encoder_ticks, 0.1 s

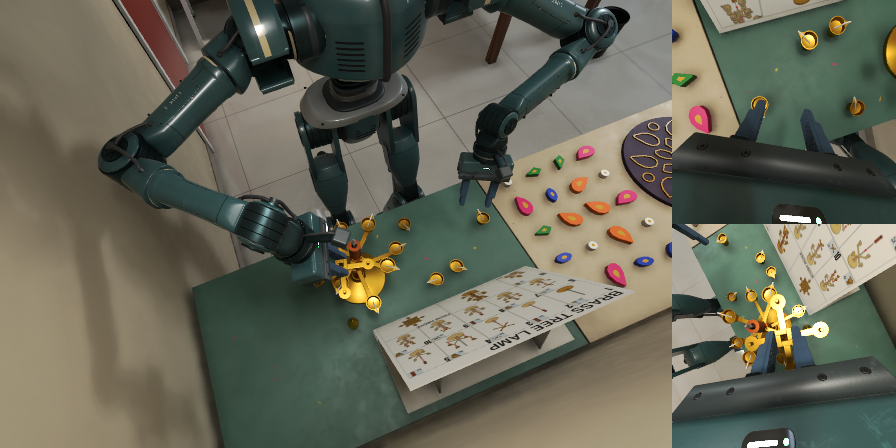R joints 72 65 -68 108 -81 75 -34, 456 -228 281, 12 44 -89, 97 -26 1, 22. L joints 45 55 -78 129 -142 69 47, 368 151 109, 34 -20 -92, -48 -87 0, 50. Torso joints 452. Base. Camera 691 -263 913, -45 8 -89, 36 93 -9
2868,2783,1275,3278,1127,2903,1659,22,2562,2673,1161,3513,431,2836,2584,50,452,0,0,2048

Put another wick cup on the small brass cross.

2884,2774,1266,3327,1160,2927,1621,0,2518,2722,1166,3496,402,2801,2631,50,452,0,0,2048
